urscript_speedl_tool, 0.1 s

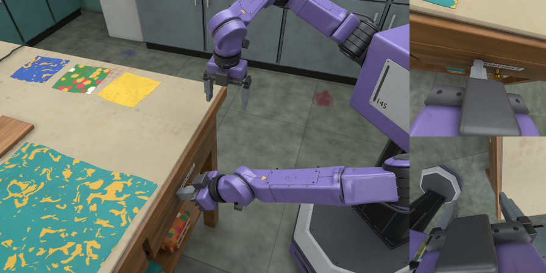R 38 557 699, 0 100 1, -93 0 38, 94. L -92 731 506, -75 58 31, 38 0 92, 0. Camera 1510, -3 71 71, 100 4 0

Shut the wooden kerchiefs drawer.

speedl(in_tool([0.000, 0.000, 0.000, 0.00, 0.00, 0.00]), a=5) # right
rq_move(0) # right
speedl(in_tool([0.011, 0.005, 0.015, 0.00, 0.00, 0.00]), a=5) # left
rq_move(255) # left
